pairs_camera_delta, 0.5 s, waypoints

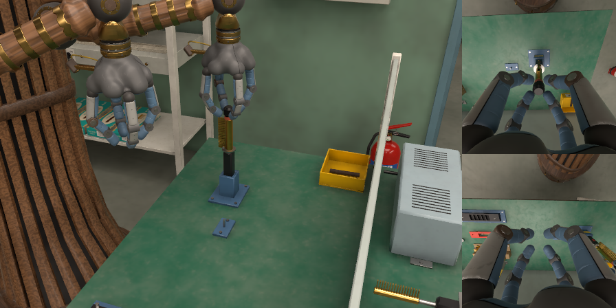R -225 -42 1020, 0 86 50, 90 -23 38, 36, tips 0 -28 179, 27 0 179, 0 28 179, -28 0 179. L -6 -118 1231, 0 87 50, -39 -46 80, 35, tips 0 27 179, 27 0 178, 0 -28 179, -27 0 179. Camera 1550, -1 -86 -50

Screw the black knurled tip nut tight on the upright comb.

R: position x=+0 y=+0 z=+0 grip=-1 thumb thumb_x=+0 thumb_y=+0 thumb_z=+0 index index_x=+1 index_y=+0 index_z=-1 middle middle_x=+0 middle_y=+0 middle_z=-1 ring ring_x=+0 ring_y=+0 ring_z=+0 | L: position x=+0 y=+0 z=-1 rotation rx=-0.2 ry=-55.2 rz=-32.3 grip=+1 thumb thumb_x=+0 thumb_y=+1 thumb_z=+0 index index_x=+1 index_y=+0 index_z=+0 middle middle_x=+0 middle_y=+0 middle_z=+0 ring ring_x=-1 ring_y=+0 ring_z=+0
